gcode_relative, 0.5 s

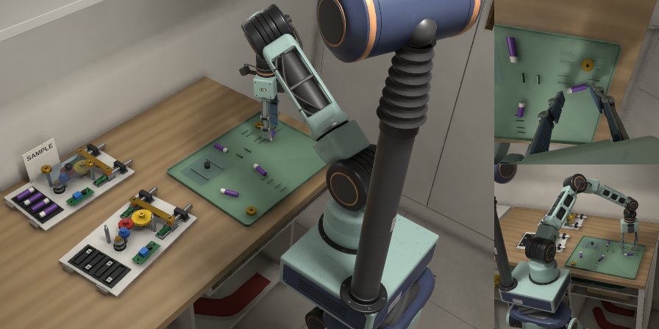R 506 -310 51, -7 -3 -100, 37 -93 0, 60. Base. Camera -357 794 1068, 50 -58 -64, -75 -66 0

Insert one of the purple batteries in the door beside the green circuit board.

G91 G1 X0.0 Y-0.1 Z-15.3
